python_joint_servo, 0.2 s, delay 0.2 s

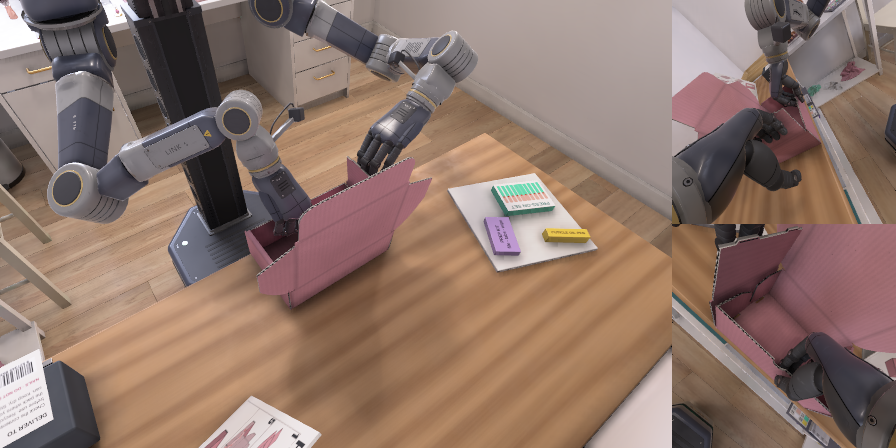R joints 18 66 -67 93 45 -94 50, 499 -14 44, -19 0 -98, 96 21 -19, 0, tips 15 39 123, 20 52 125, 4 50 123, -13 47 121, -28 50 109. L joints 44 69 -54 74 100 -92 -58, 524 177 114, 2 -20 -98, -11 97 -20, 60, tips 15 -9 124, 21 -84 125, 3 -84 125, -12 -85 122, -28 -87 109. Torso joints 458. Base. Camera 948 -236 639, -51 38 -77, 57 82 2
right.servo_j([0.310, 1.144, -1.170, 1.623, 0.787, -1.636, 0.864])
right.gripper.move(0.000)
right.move_thumb(0.015, 0.039, 0.123)
right.move_index(0.020, 0.052, 0.125)
right.move_middle(0.004, 0.050, 0.123)
right.move_ring(-0.013, 0.047, 0.121)
right.move_little(-0.028, 0.050, 0.109)
left.servo_j([0.770, 1.197, -0.939, 1.290, 1.750, -1.606, -1.005])
left.gripper.move(0.060)
left.move_thumb(0.015, -0.009, 0.124)
left.move_index(0.021, -0.084, 0.125)
left.move_middle(0.003, -0.084, 0.125)
left.move_ring(-0.012, -0.085, 0.122)
left.move_little(-0.028, -0.087, 0.109)
torso.move(0.458)
base.move(0.000, 0.000, 0.000)

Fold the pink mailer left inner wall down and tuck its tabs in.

right.servo_j([0.314, 1.135, -1.178, 1.619, 0.785, -1.630, 0.858])
right.move_thumb(0.013, 0.071, 0.107)
right.move_index(0.019, 0.028, 0.112)
right.move_middle(0.005, 0.047, 0.122)
left.servo_j([0.673, 1.206, -0.942, 1.219, 1.790, -1.592, -1.056])
left.gripper.move(0.061)
left.move_thumb(0.016, -0.009, 0.124)
left.move_middle(0.004, -0.085, 0.125)
